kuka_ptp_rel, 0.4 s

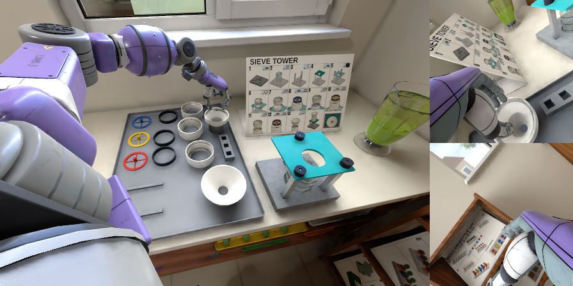R joints -38 16 4 130 67 41 43, 264 -315 94, 98 21 0, 21 -98 0, 96, tips 15 -12 123, 21 106 124, 4 106 125, -13 107 122. L joints 127 81 -112 77 120 -48 -44, 512 481 124, -1 0 -100, -88 47 0, 36, tips 15 -21 124, 24 -73 125, 6 -72 125, -10 -40 66. Torso joints 400. Base. Head 50 46. Camera 149 61 500, 45 53 -72, 76 -65 0

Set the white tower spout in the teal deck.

R: PTP_REL {A1 0.01, A2 -0.03, A3 0.02, A4 0.07, A5 0.04, A6 -0.06, A7 -0.08}
L: PTP_REL {A1 1.63, A2 -0.55, A3 -4.40, A4 -0.16, A5 2.03, A6 2.47, A7 -1.82}
L: GRIP(36.6)
